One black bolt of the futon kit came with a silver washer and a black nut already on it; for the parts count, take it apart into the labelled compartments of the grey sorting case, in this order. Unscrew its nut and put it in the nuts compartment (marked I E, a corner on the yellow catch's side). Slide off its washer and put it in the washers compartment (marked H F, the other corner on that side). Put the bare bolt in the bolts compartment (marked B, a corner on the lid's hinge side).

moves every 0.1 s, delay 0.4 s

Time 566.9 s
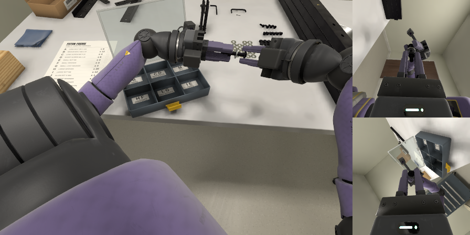C557 R539560330447543573490582443014e560559242 L532560330598500482504403524014e448571298

R500498498 L500500498447500511500
L499500498447500511500e496484509
L499500497447500510500
L499500497447500510500
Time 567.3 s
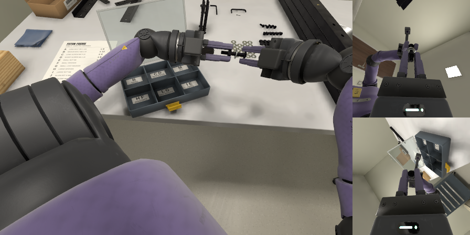C557 R539560330447544572490582443014e560559242 L532559330598500482514444582014e443565301

L499500497450501510500
L499500497469501506500
hold
hold
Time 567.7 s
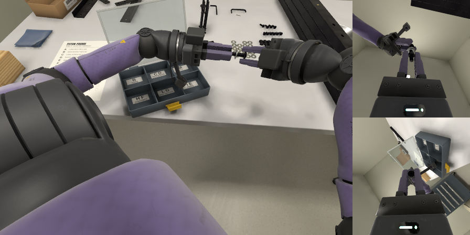C557 R539561330447544572491582443014e560559242 L532560330599500483516524596014e441557304

L499499498500500500500
hold
hold
hold
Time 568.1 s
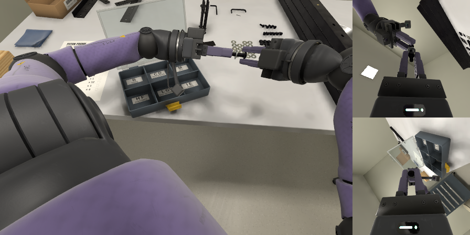C557 R539561330447544572491582443014e560559242 L532560330598500483514559580014e440554305

L499499498500500500500
hold
hold
hold
L499499498501500500510
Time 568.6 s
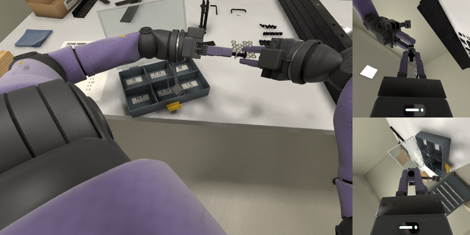C557 R539560330447543573490582444014e560559242 L532560330598500483514560579014e440554305

L499499498501500500509
hold
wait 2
L499499497517501497500
L499499496540501493500
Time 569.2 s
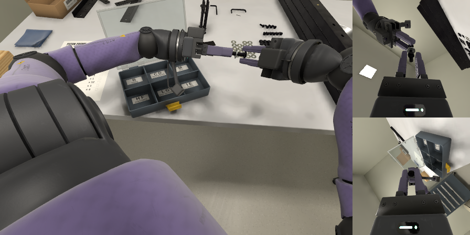C557 R539560330446543573490582444014e560559242 L532560330598500483513560579023e440554305

L499499496553500491500
L499499497556500490500
L500499498556501490500
L500499498556501490500
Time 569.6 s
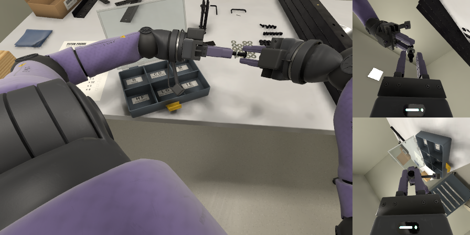C557 R539560330447543573490582444014e560559242 L532560330598501482517524596023e441557304

L499499498556501489500
L499499498556500489500
L500499498555500490500
L500499498555500490500e516517494
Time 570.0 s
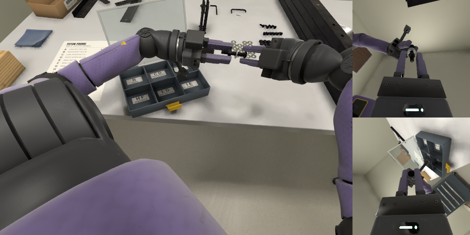C557 R539560330447543573490582444014e560559242 L532560330598501482515441579023e443564301

L500499498556501489500
L500499498556501489500
L499499499556500490500
L499499499556500490500
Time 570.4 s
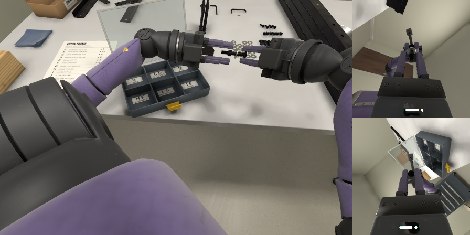C557 R539560330447543573490582444014e560559242 L532560330598501482504402517023e448572297

L500499498556501489500
L500499498555501489500
L500499498556500490500
L500498499556500490500
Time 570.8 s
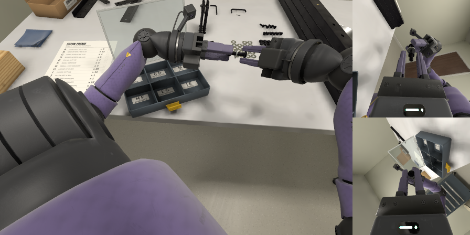C557 R539560330447543573490582444014e560559242 L532560330598501482489424436023e454577295

L500499498556501490500
L500499498556501489500
L500499499556501489500
L500499499556500490500
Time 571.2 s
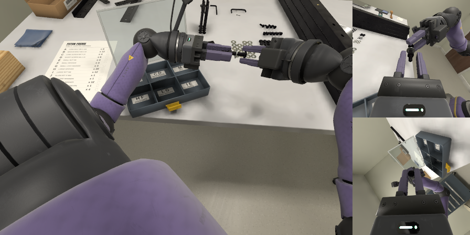C557 R539560330447543573490582444014e560559242 L532560330598501482482511402023e458580293

L499499498556500490500
L499499498556501490500e512503499
L500499498541501493500
L501499498518500497500
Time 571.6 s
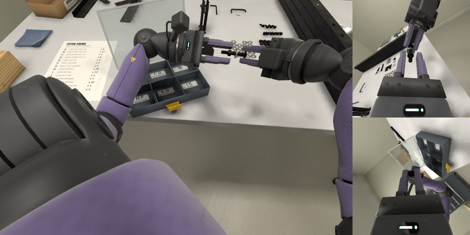C557 R539560330447543573490582444014e560559242 L532560330598501483490583445023e462582292

hold
L499499499
L499499499500500500487
hold
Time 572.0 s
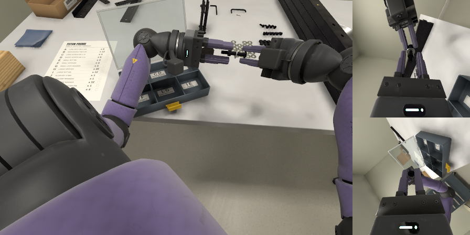C557 R539560330447543573490582444014e560559242 L532560330598501482497599490023e465583291

L500499498
hold
hold
hold
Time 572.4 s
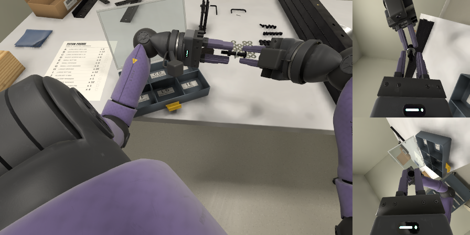C557 R539560330447543573490582444014e560559242 L532560330598501482497600490014e465583291

L500499498500500500490
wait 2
L500499498486500503500
L500499498463500507500
L500499498450500509500
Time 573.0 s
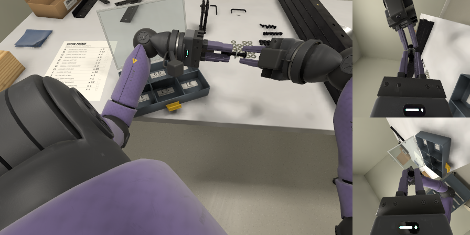C557 R539560330446543573490582444014e560559242 L532560330598501482497599490014e465583291

L500500498447500510500
L500500499446499510500
L499500498446499510500
L499499498446499510500
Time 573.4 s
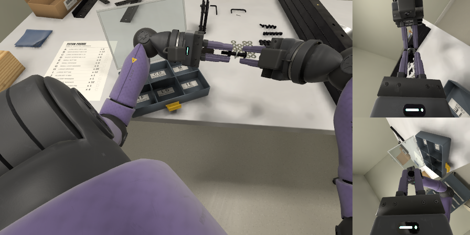C557 R539560330446543572490582444014e560559242 L532560330598501482488577438014e463582292

L500499498446499510500e495496504
L500500498446499510500
L500500498446500510500
L500500498446500510500
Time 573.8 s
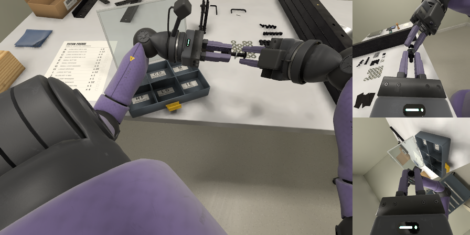C557 R539560330446544572490582444014e560559242 L532560330598501482482504402014e459580293

L500500498446499511500
L500500498446500511500
L499500498446500511500
L499500498446500511500
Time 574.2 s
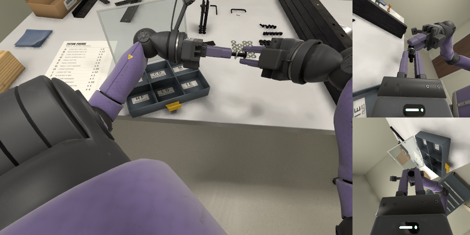C557 R539560330447544572490582444014e560559242 L532560330598500482486436425014e455578294

L500499498446500511500e493490506
L500499498446500511500
L500500497446500511500
L499500498446500511500
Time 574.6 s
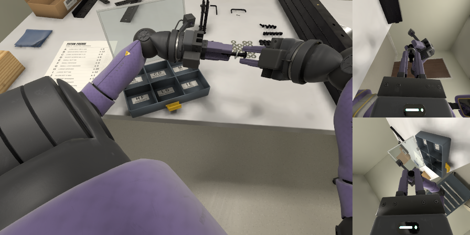C557 R539560330446543572490582444014e560559242 L532560330598500482502400508014e449573297

L499499498447500511500
L500499498447500511500
L500499498446500510500
L499499498446500510500
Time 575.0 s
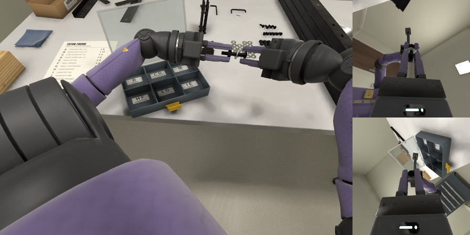C557 R539561330447543573490582444014e560559242 L532560330598500482515440579014e445568299

L499499498447500510500
L499499498446500511500
L500499498446500511500
L500499498461500507500
